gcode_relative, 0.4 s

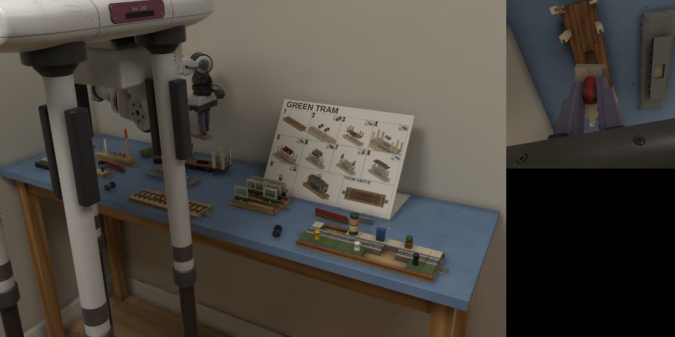R 654 165 151, 0 0 -100, -100 -5 0, 14. Base. Camera -696 -858 655, 79 49 -36, 52 -86 -2

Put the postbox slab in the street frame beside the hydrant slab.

G91 G1 X-39.6 Y-106.3 Z-0.1 A0.3 B0.2 C2.0 S0.3
